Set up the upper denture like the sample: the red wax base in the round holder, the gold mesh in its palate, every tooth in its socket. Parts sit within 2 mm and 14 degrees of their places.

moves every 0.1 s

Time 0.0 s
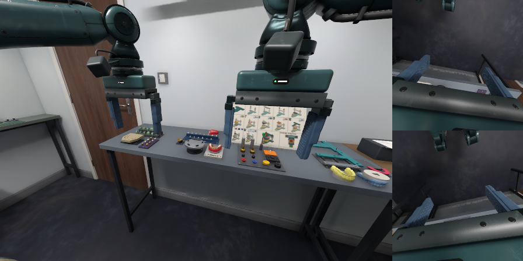C522 R530531308500600500404500529110e586491262 L460532336500600501404500529110e406492287 E517521

hold
B501501500
B504504500
B509508501
B514512501
B518516501
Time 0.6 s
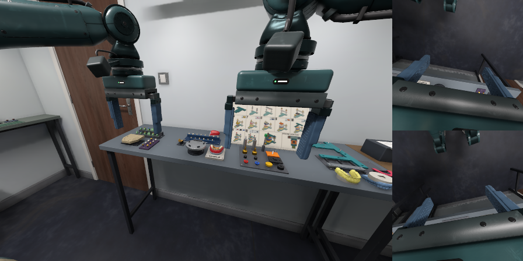C522 R530531308500600500404500529110e586491263 L460532336500600501404500529110e405492288 E517521

B523520501
B527523501
B530526502
B533529502
B536532502
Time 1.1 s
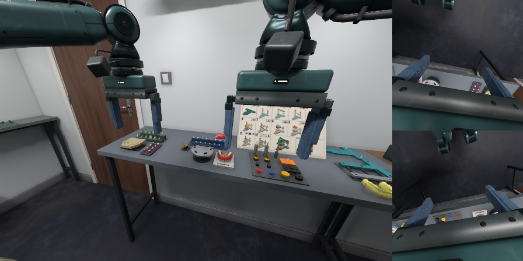C522 R530531308500600500404500529110e586491262 L460532336500600501404500529110e406492287 E517521

B539534502
B541536502
B543538502
B545539503
B546540503
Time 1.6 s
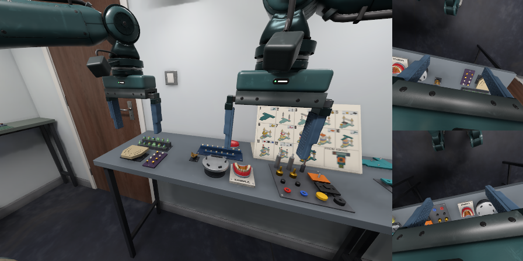C522 R530531308500600500404500529110e586491262 L460532336500600501404500529110e406492287 E517521

B546540503
B545540502
B545540502
B544539502
B543537503
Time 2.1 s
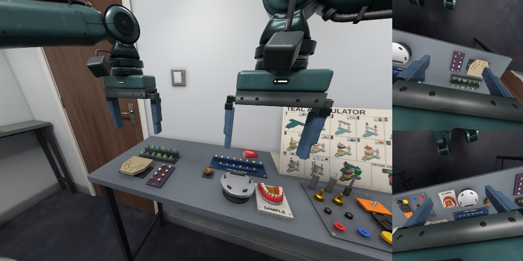C522 R530531308500600500404500529110e586491262 L460532336500600501404500529110e406492286 E517521

B541536503
B539534502
B536532502
B533529502
B529526502
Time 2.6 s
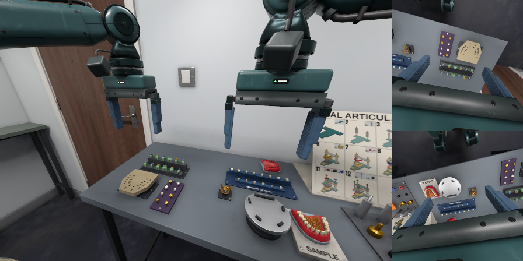C522 R530531308500600500404500529110e586491262 L460532336500600501404500529110e406492286 E517521

B526522501
B522519501
B517515501
B513512501
B509508501
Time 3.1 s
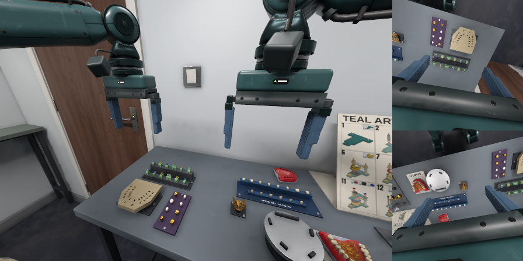C522 R530531308500600500404500529110e586491262 L460532336500600501404500529110e406492286 E517521

hold
hold
hold
hold
hold
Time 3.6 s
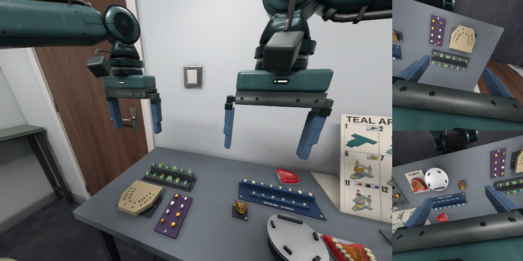C522 R530531308500600500404500529110e586491262 L460532336500600501404500529110e406492287 E517521

hold
hold
E495502
E474509
E442520
E409532
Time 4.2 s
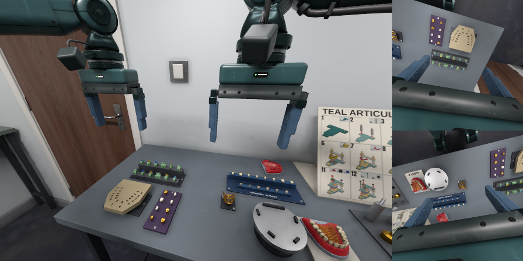C524 R520530311500600500401500517110e582490273 L447531330500600501401500516110e399491274 E510524

E386540
E381542
E395537
E426526
hold
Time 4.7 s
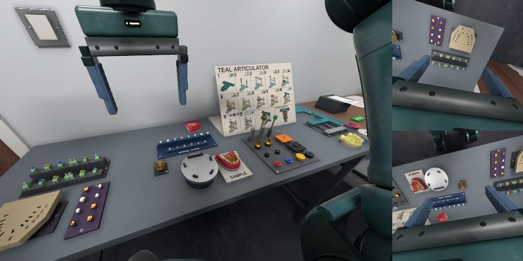C535 R477527311500600500407500464110e550487310 L405528290499600501407500464110e392488218 E479534

hold
hold
hold
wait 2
R500500502500501500500
R502503512500506500500
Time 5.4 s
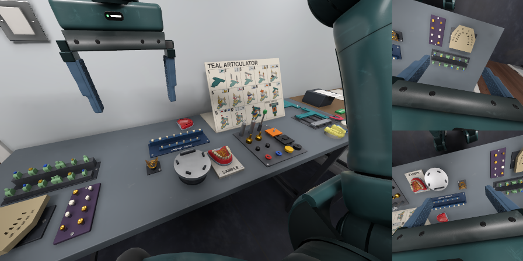C536 R474527310500600500408500461110e547487312 L403527287499600501408500460110e393488214 E477535

R505506524500513500495
R507509540500522500500
R509511551500528500496e505507508
R510512557500532500500e504508508
R511512559500533500497e501509509
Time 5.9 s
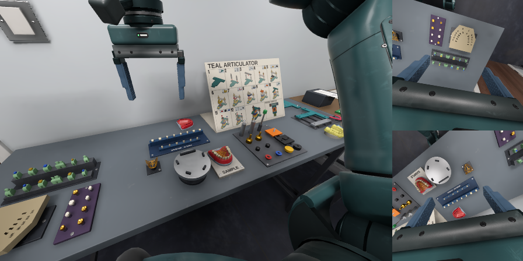C536 R478532331500600500400500501102e549490315 L403528287499600501408500460110e393488214 E477535

R511513560500533500500e496510509
R511513560501532500497
R511513559501532500500
R511513559501533500497
R510515559501532500500
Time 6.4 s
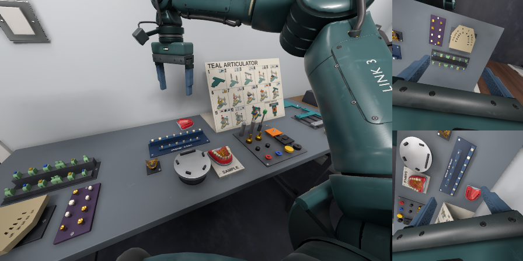C536 R484538363500600500418500557093e544497321 L403527287499600501408500460110e393488214 E477535

R509518556501531500500
R509526550500528500500
R508533543500523500497
R505541533501517500500
R502546522501512500500
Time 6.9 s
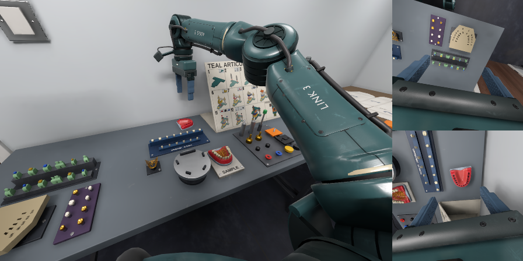C536 R488553387500600500452500588090e533512328 L403527287499600501408500460110e393488214 E477535

R501548512501507500500
R501546505
R500537501
R500526500
R499515500
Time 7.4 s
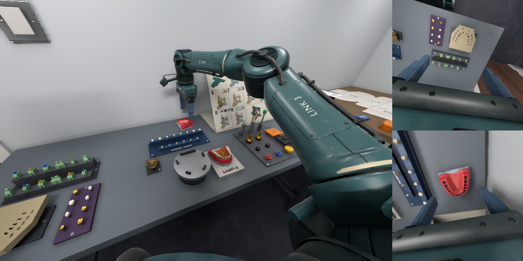C536 R489573390500600500457500590090e536519332 L403527287499600501408500460110e393488214 E477535

R500506500
hold
hold
hold
R500510499
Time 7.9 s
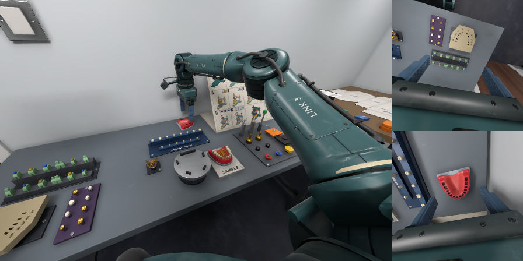C536 R489576390500600501457500590090e537520333 L403527287499600501408500460110e393488214 E477535

R500520498
R500526499499500500500
R500524500
R500519500
R500514499
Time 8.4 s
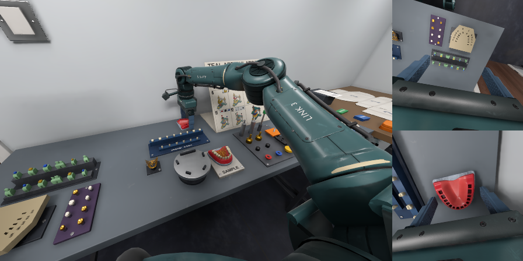C536 R489587390500600500457500590090e538524334 L403527287499600501408500460110e393488214 E477535

R500507500
R500503500
hold
hold
R500500500500501500495
hold
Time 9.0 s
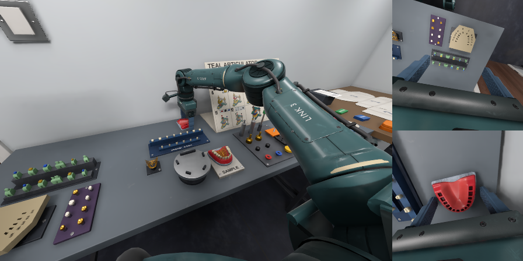C536 R489589390500600500458500591085e538525335 L403527287499600501408500460110e393488214 E477535

R500500500500500500495
hold
R500499500500500500495
hold
R500500500500500500495
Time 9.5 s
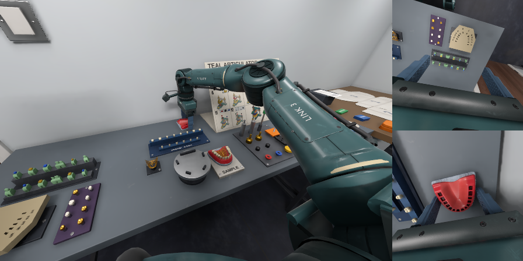C536 R489588390500600500458500591075e538525335 L403527287499600501408500460110e393488214 E477535

hold
R500500500500500500495
R500500500
R500500500500500500495
hold
R500494500
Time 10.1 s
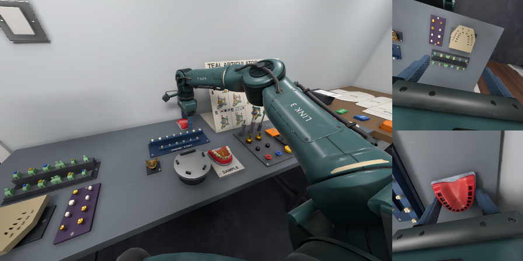C536 R489588390500600500458500591069e538525335 L403527287499600501408500460110e393488214 E477535

R500484500
R500469500
R500455499
R501450490500507500500
R503455474500518500500
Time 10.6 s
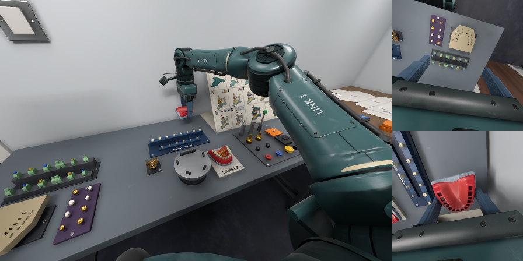C536 R489569387500600500464500593069e539517332 L403528287499600501408500460110e393488214 E477535

R505468458500528500500
R507483447500535500500e541471487
R508494441499539500500e539476486
R508499440499541500500e533477483
R508500440499541500500e529482484
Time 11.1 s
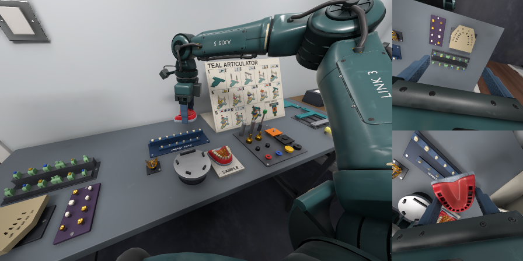C536 R493563359500600501529499596069e557502325 L403527287499600501408500460110e393488214 E477535

R508501439499541500500e526485485
R507501440499541500500
R507500440499541500500
R507505443499538500500e514488485
R507513449499535500500e510493490
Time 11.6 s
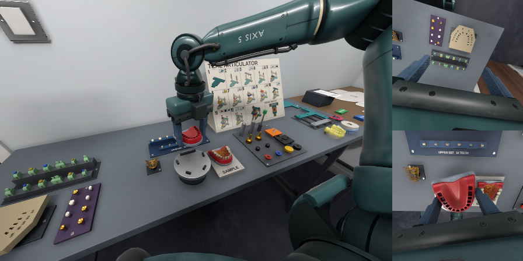C536 R496563331500600501581499559069e568494316 L403528287499600501408500460110e393488214 E477535

R505519463499526500500
R502521479499514500500
R500517491499506500500
R500510498
R500503500
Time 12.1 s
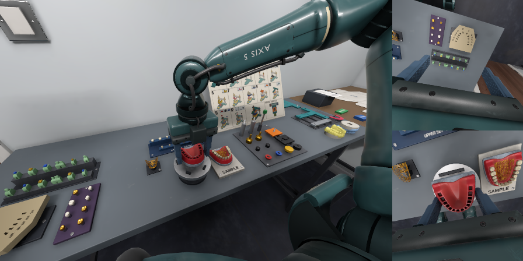C536 R498572320500600500593500537069e568493315 L403528287499600501408500460110e393488214 E477535

R500501500
hold
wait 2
R499504499
R499509499
R500510499
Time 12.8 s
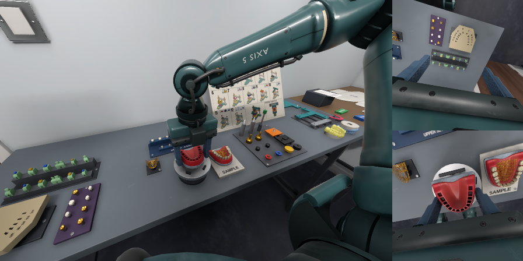C536 R497574320500600500593500537069e567493316 L403528287499600501408500460110e393488214 E477535

R500507500
R500505500
R500505500
hold
hold
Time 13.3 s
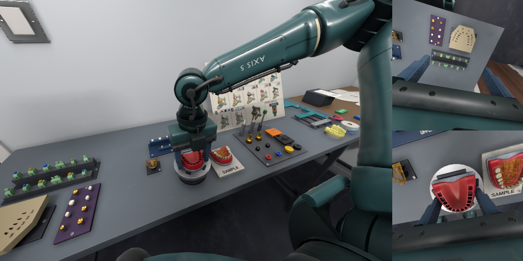C536 R497577320500600500593500537069e566494317 L403528287499600501408500460110e393488214 E477535

hold
R500500500501500500515
hold
hold
hold
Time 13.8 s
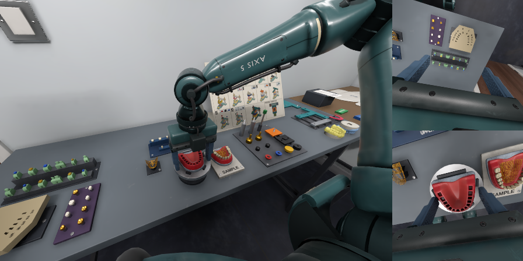C536 R497577320500600501593500537084e566494317 L403528287499600501408500460110e393488214 E477535

R500494500
R500484500
R492478501
R477478502
R462486504499500500495
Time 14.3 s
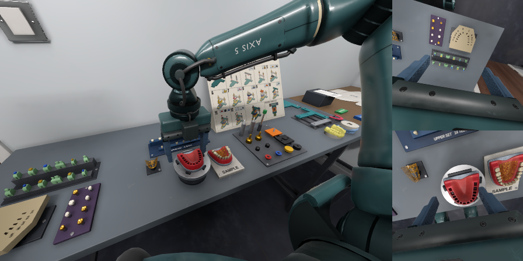C536 R493569320500600501593500537084e564492315 L403527287499600501408500460110e393488214 E477535

R450498505e451497505
R446509505
R447515505500499501495
R459518504
R476519503501500501495
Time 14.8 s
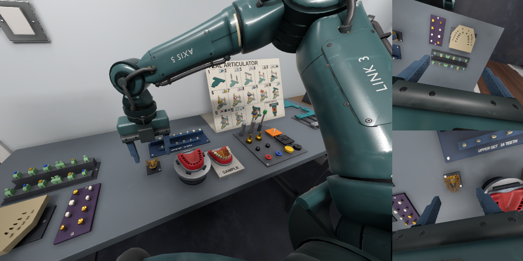C536 R467574323500600500593500538070e539495318 L403528287499600501408500460110e393488214 E477535

R489515502
R497508501500500500495
R499503500
R500501500500500500495
hold
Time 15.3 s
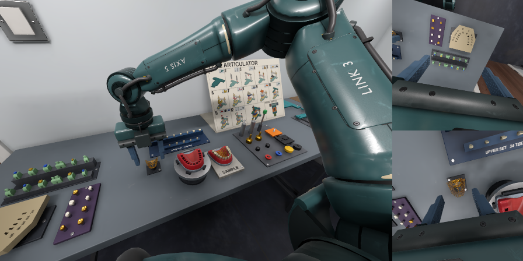C536 R465577323500600500593500537059e535496319 L403528287499600501408500460110e393488214 E477535

R501500500500500500495
hold
R500500500500500500495
R500500500
R500503500
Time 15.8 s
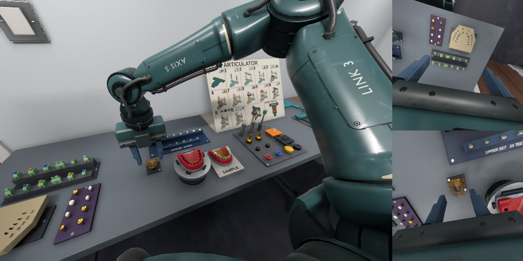C536 R466577323500600500593500537049e535496319 L403528287499600501408500460110e393488214 E477535

R500509500
R500512500
R500511501
R500507501500500500497
R500504500500500500496
